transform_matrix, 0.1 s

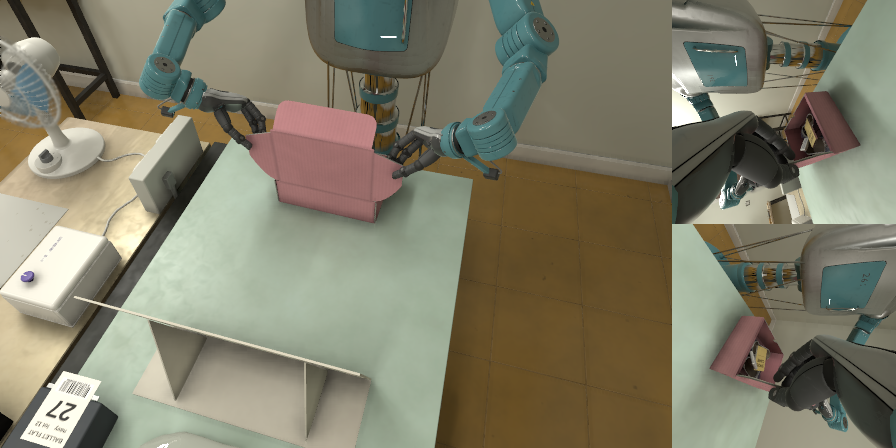R 550 -156 185, 35 62 -70, -88 47 -3, 9, tips 16 35 125, 21 59 126, 4 59 125. L 549 168 184, 35 -62 -70, 88 47 3, 7, tips 15 -34 124, 21 -56 126, 4 -55 126. Base. Camera 1235 275 850, -60 -21 -78, -30 95 -3
right matrix: -0.311 -0.883 0.353 0.550 -0.626 0.469 0.623 -0.156 -0.715 -0.027 -0.698 0.185; gripper: 0.009; thumb: 0.016 0.035 0.125; index: 0.021 0.059 0.126; middle: 0.004 0.059 0.125
left matrix: -0.308 0.884 0.351 0.549 0.628 0.466 -0.623 0.168 -0.715 0.028 -0.699 0.184; gripper: 0.007; thumb: 0.015 -0.034 0.124; index: 0.021 -0.056 0.126; middle: 0.004 -0.055 0.126
base: 0.000 0.000 0.000

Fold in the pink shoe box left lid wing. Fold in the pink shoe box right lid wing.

right matrix: -0.312 -0.882 0.352 0.550 -0.626 0.470 0.623 -0.157 -0.715 -0.026 -0.699 0.185; gripper: 0.000; thumb: 0.015 0.040 0.125; index: 0.021 0.053 0.126; middle: 0.004 0.054 0.125
left matrix: -0.308 0.884 0.351 0.549 0.628 0.466 -0.624 0.168 -0.715 0.028 -0.699 0.184; gripper: 0.004; thumb: 0.015 -0.035 0.124; index: 0.021 -0.052 0.126; middle: 0.004 -0.053 0.125
